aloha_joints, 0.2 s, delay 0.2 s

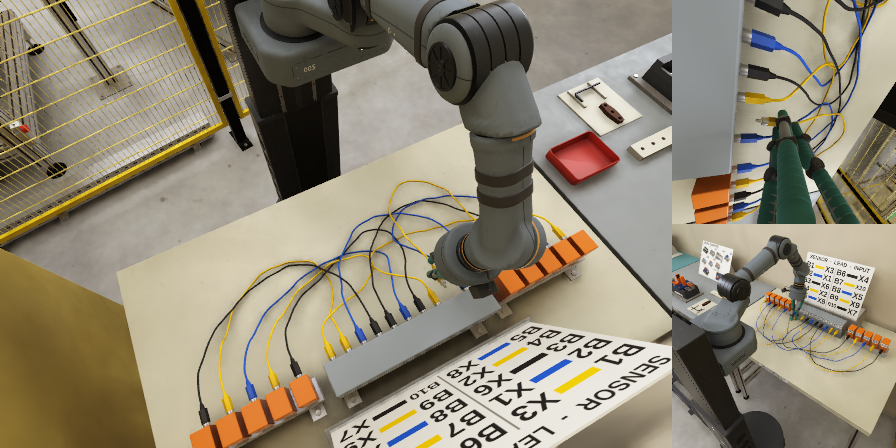R joints -27 30 67 78 -15 57 15, 568 57 935, -24 2 -97, -54 -83 12, 19. Torso joints 936. Base. Camera 730 -228 1683, -42 17 -89, 44 90 -4
[-0.473, 0.520, 1.172, 1.358, -0.258, 1.003, 0.269, 0.15, 0.936, 0.000, 0.000, 0.000]

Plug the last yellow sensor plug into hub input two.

[-0.407, 0.426, 1.233, 1.203, -0.302, 1.130, 0.226, 0.08, 0.936, 0.000, 0.000, 0.000]
